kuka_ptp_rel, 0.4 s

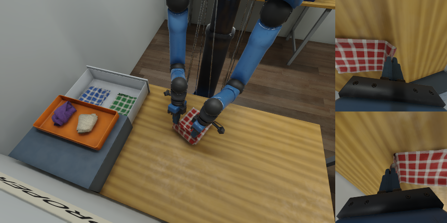R joints -20 10 117 -4 -110 -52, 497 -79 108, 30 4 -95, -90 34 -27, 3. L joints -18 19 104 9 -109 -91, 540 34 107, 18 -21 -96, 90 -37 25, 4. Torso joints 648. Base. Camera 909 60 885, -49 -22 -84, -35 94 -4

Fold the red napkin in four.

R: PTP_REL {A1 -7.69, A2 -9.05, A3 9.21, A4 -5.24, A5 4.98, A6 4.71}
R: GRIP(3.3)
L: PTP_REL {A1 1.20, A2 -12.13, A3 14.91, A4 1.58, A5 4.28, A6 -1.33}
